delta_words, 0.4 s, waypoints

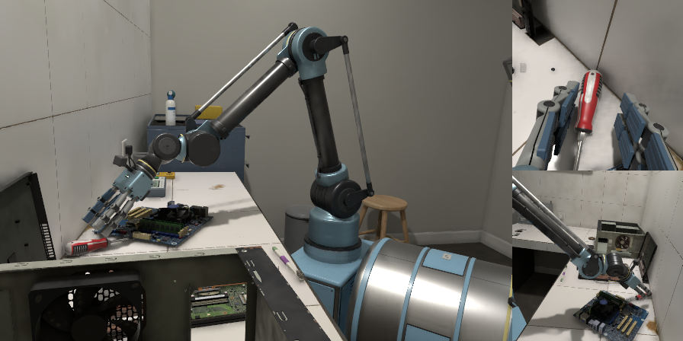R -380 354 949, -54 67 -51, -69 0 72, 52. Camera 1181, 1 21 98, 100 -4 0

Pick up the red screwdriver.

R left 4 down 28 near 18 ccw 2
